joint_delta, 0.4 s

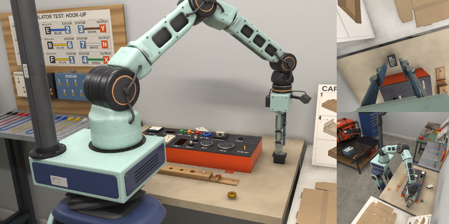R joints 21 55 -23 78 24 52 40, 517 -339 79, 0 0 -100, -100 0 0, 46. Torso joints 417. Base. Camera -700 -516 560, 86 43 -28, 43 -90 -6

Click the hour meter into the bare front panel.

R500501501505501492497500 B500500500
